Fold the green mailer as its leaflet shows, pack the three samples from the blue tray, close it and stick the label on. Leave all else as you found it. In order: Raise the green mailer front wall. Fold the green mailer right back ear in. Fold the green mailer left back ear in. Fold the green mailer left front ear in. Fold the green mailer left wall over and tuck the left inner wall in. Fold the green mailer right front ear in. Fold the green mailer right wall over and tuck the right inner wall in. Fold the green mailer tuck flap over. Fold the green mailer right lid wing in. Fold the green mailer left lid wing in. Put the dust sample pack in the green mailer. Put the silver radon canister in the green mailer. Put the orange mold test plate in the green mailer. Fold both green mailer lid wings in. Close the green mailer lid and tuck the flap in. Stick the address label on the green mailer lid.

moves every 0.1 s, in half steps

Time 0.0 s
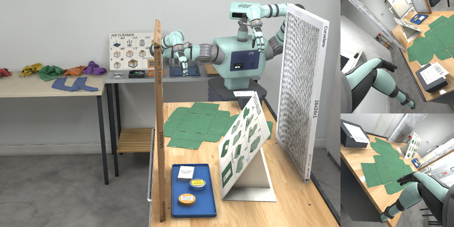C523 R518678813500600500521500402081t513490603i518589604m503590605e480665893 L617644804500600500479500598080t513510603i518411604m503410605e683605855

R503496503 L503498503
R503492503 L501494504
R501482504e500484503 L502482506e495482510
R501470504e498470507 L502468506e492464518
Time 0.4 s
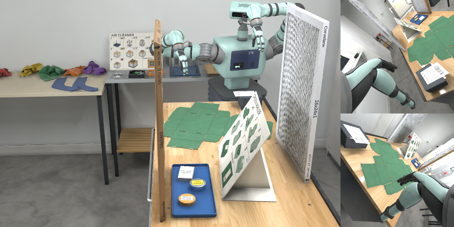C523 R518675813500600500521500402081t513490603i518589604m503590605e480664893 L617642805500600500479500598080t513510603i518411604m503410605e682604856

R501460507497500500500e497458505 L501458507497500500500e492454518
R501452507e496452504 L501452507e491452516
R501444504e496446498 L501444504e491452516
R503450500e497450497 L501450501e492456512
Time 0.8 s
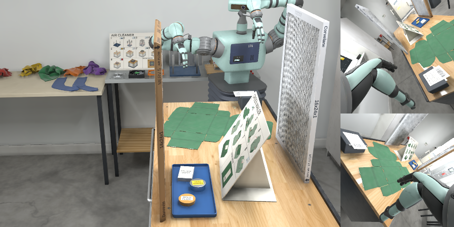C523 R518665814500600499521499402081t513490603i518589604m503590605e479653894 L617631806500600499479501598080t513510603i518411604m503410605e681593860

R503456500e496456498 L503458500e494458508
R503454500e497454500 L503458500e494458508
R501458501e499456501 L501460501e494460508
R501460504e497460500 L503460503e495460507
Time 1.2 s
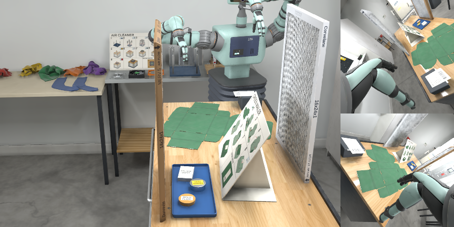C523 R518656813500600500521499402081t513490603i518589604m503590605e478643894 L617622805501600499479501598080t513510603i518411604m503410605e679583863

R503456503e497458500 L503458503e495458507
R503456503e497456500 L503458503e494458505
R503456503e497456500 L504458502e496460504
R501458501e499458499 L503458500e496460504
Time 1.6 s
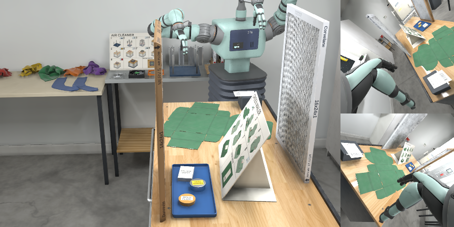C523 R518646813500600499521499402081t513490603i518589604m503590605e478633894 L617613805500600499479501598080t513510603i518411604m503410605e679574864

R503460500e499460499 L503460500e496460504
R503460500e499460499 L501460501501500501500e496460504
R501458501501500501500e499460499 L501460501e496460501
R503462503e499462499 L503464503e497460500
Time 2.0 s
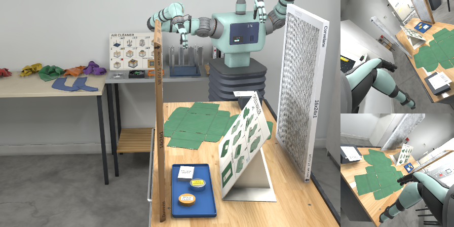C523 R518638813500600500521500402081t513490603i518589604m503590605e478624893 L617604805500600500479500598080t513510603i518411604m503410605e678565865

R503470503e497468503 L504472502e497462500
R503482503 L504482502e497476500
hold
R501498501
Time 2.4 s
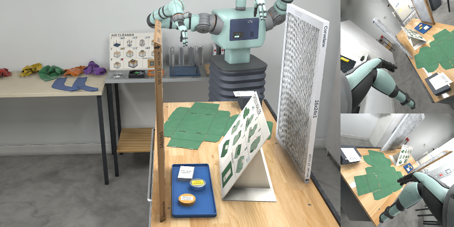C523 R518636813500600500521500402081t513490603i518589604m503590605e477619893 L617602805500600500479500598080t513510603i518411604m503410605e678560865

L501496501
hold
hold
L503496503
L508504500503504500500
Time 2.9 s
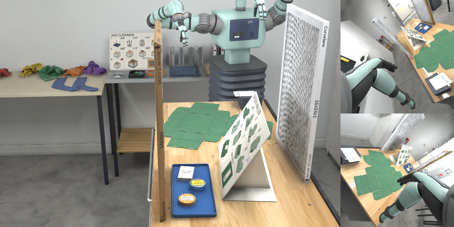C523 R518636813500600500521500402081t513490603i518589604m503590605e477620893 L617602804500600500479500598080t513510603i518411604m503410605e678560865

L514520495508512500500
L523538487511522501500
L534556481515530502500
L544572477520538504500
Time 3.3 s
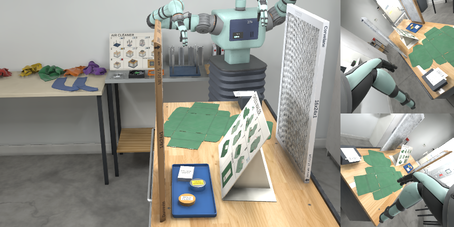C523 R518636813500600500521500402081t513490603i518589604m503590605e477620893 L621611802500600509494491599080t513510603i518411604m503410605e686567859

L554586479518546505500
L562596482514550509500
L567604485509552510500
L574610493505552512500e591622488
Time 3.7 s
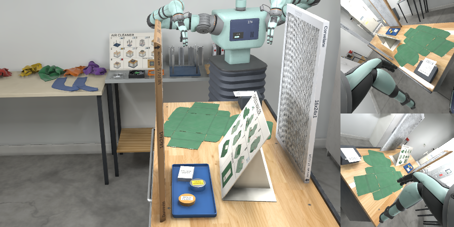C523 R518636813500600500521500402081t513490603i518589604m503590605e477620893 L634632797500598520532481593080t513510603i518411604m503410605e704587852

L578610500498550513500e590626505
L580610506491546511500e586624525
Re500498500 L580608515488540508500e574610538
L574600520486534505500e565598549
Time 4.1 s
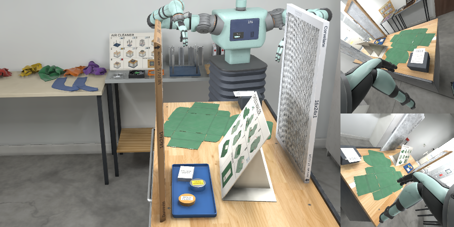C523 R518635813500600500521500402081t513490603i518589604m503590605e477620893 L651657798498599515563490577080t513510603i518411604m503410605e723614857

L568588522483530502500e552582553
Re500502500 L559574525484524501500e542568553
L548554524486518499500
L537546521490514498500
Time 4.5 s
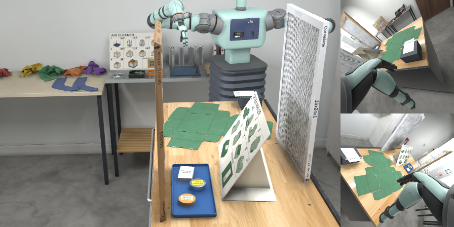C523 R518636813500600500521500402081t513490603i518589604m503590605e477620893 L664675802499600503576499564080t513510603i518411604m503410605e733629868

R501494501 L522522513493508498500
L508508506
hold
hold
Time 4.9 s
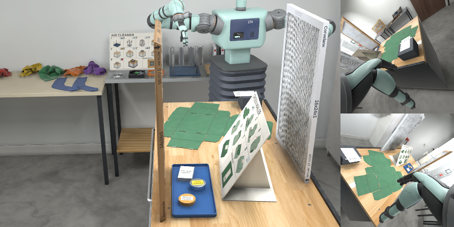C523 R518635813500600500521500402081t513490603i518589604m503590605e477620893 L667678804500600500579500562080t513510603i518411604m503410605e735631871

hold
L501496504500502500500
L502494506
hold
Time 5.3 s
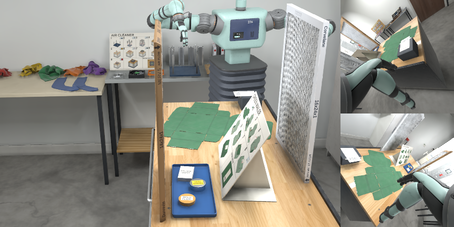C523 R518635813500600500521500402081t513490603i518589604m503590605e477620893 L667678804500600500579500561080t513510603i518411604m503410605e735631871

L503494503
hold
L500496503
hold
R500498503
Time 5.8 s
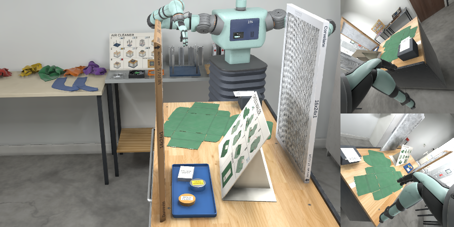C523 R518635813500600500521500402081t513490603i518589604m503590605e477620893 L667677804500600500579500561080t513510603i518411604m503410605e735631871

R496504501499502499500
R489514497499506499500e499520501
R485528492499510499500e499534496
R482542486499512496500e498548494
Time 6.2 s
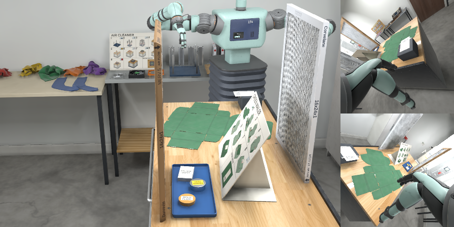C523 R517638812501600500518500402081t513490603i518589604m503590605e477624893 L667677804500600500579500561080t513510603i518411604m503410605e735631871

R483558481498512494500e503566492
R493570474499510493500e505578485
R512582468499508493500e513588470
R535588461499504493500e519592459
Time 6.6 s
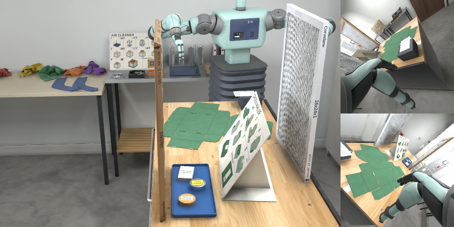C523 R515655805506600499509498400081t513490603i518589604m503590605e479641889 L667677804500600500579500561080t513510603i518411604m503410605e735631871

R564590454498500491500e530596444
R594584449496494493500e541594432
R623572449493486495500e551588419
R649556453490480495500e562578410
